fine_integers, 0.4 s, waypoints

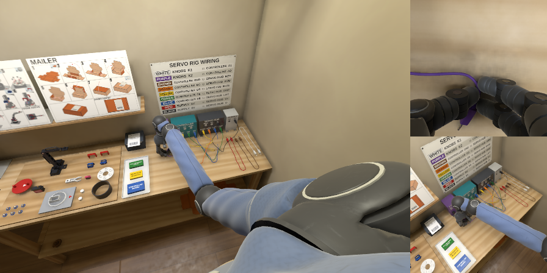R 903 -263 24, 1 0 -100, 36 93 0, 0, tips 0 -10 176, 15 8 177, -15 8 177. Base. Head -34 45. Camera 125 -50 944, 59 -39 -71, -55 -83 0
90291,-26284,2382,5671,30786,40,0,0,-1040,17604,1517,812,17746,-1517,817,17719,0,0,0,-5860,7838

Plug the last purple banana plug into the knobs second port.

90259,-26250,2396,5676,30817,39,1893,0,-2140,17704,1517,2012,17846,-1517,2017,17819,-4,-1,0,-5837,7837
